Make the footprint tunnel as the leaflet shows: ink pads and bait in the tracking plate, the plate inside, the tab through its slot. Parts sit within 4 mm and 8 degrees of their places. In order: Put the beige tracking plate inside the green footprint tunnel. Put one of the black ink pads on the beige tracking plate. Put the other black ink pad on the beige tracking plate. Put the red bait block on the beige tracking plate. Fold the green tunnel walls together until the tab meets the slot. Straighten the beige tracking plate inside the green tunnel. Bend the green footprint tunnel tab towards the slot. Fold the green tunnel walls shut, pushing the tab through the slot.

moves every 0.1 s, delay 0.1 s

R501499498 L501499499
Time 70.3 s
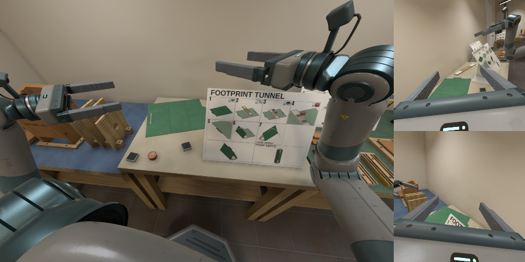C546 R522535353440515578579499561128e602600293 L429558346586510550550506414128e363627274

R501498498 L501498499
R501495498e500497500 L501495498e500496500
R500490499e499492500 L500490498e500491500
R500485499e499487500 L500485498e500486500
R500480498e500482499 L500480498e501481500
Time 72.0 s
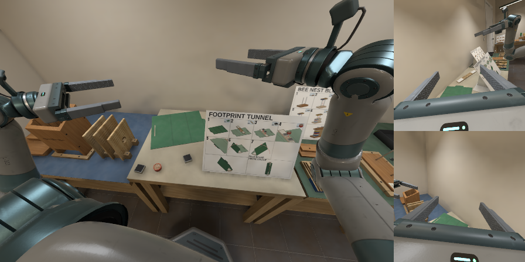C546 R523534353440515578579500561128e602598294 L429557346586510550550506414128e362625275

R500473499e499475500 L501473499e500474501
R500473499e499475500 L501473498e500474500
R501474499e499476499 L501474498e501475500
R501473498e500475499 L501473498e500474500
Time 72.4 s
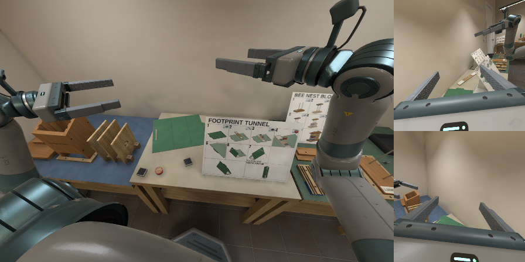C546 R522533353440515578579500561128e602597294 L429557346586510550550506414128e362624275

R501473498e500475499 L501473498e500474500
R501472498e500474500 L501472498e500473501
R501474498e500475499 L500473498e501474500
R501473498e500475499 L500473499e501474500
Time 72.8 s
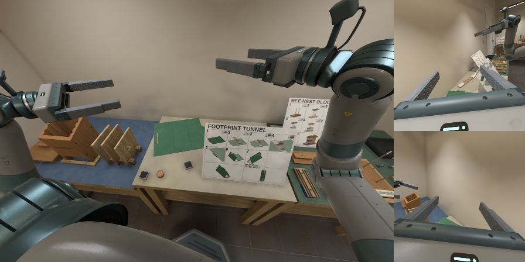C546 R522533353440515578579500561128e602598294 L429557346586510550550506414128e362625275

R501472498e500473500 L501471499e500472501
R501471498e499473500 L501471498e500472501
R501471498e499473500 L501471498e499472501
R500473498e499475500 L501473498e500474500
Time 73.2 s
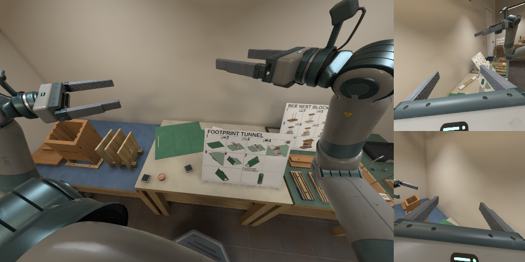C546 R523534353440515578579500561128e602597294 L429557346586510550550506414128e362624275

R500473498e500475500 L501473498e500474500
R500473498e500475500 L501473498e500474500
R501472498e500474500 L500472498e500474501
R501474498e500476499 L500473498e501475501
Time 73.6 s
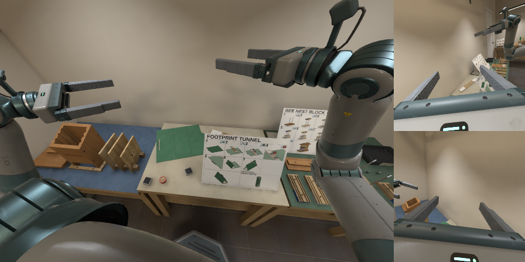C546 R522534353440515578579500561128e602598294 L429557346586510550550506414128e362625275

R501475498e500477498 L501475498e502476500
R501479498e499480497 L501478499e504478497
R501483498e499484497 L501483499e503482497
R501488498e499490498 L501488498e502488498
